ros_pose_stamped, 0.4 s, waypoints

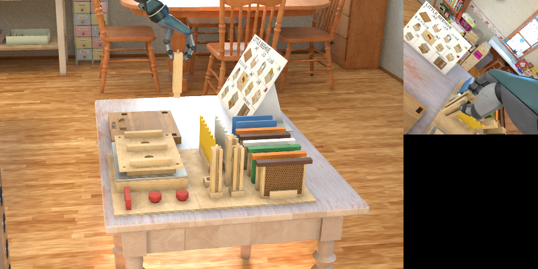R 40 -688 318, 0 1 -100, -5 -100 -1, 21, tips 16 30 124, 23 66 125, 7 66 125. Base. Camera -1814 -349 804, 91 -21 -37, -21 -98 2
pose: {position: {x: 0.0403, y: -0.6885, z: 0.3183}, orientation: {x: -1.000, y: 0.025, z: 0.002, w: 0.003}}
gripper: {position: 0.0207}
thumb: {thumb_x: 0.0165, thumb_y: 0.0301, thumb_z: 0.1240}
index: {index_x: 0.0235, index_y: 0.0658, index_z: 0.1254}
middle: {middle_x: 0.0067, middle_y: 0.0657, middle_z: 0.1247}
base: {forward: 0.0000, left: 0.0000, turn_left: 0.000}

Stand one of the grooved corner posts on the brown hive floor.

pose: {position: {x: 0.0373, y: -0.6888, z: 0.3185}, orientation: {x: -1.000, y: 0.021, z: 0.002, w: 0.002}}
gripper: {position: 0.0061}
thumb: {thumb_x: 0.0185, thumb_y: 0.0475, thumb_z: 0.1188}
index: {index_x: 0.0228, index_y: 0.0566, index_z: 0.1231}
middle: {middle_x: 0.0055, middle_y: 0.0583, middle_z: 0.1222}
base: {forward: 0.0484, left: 0.0005, turn_left: 0.020}
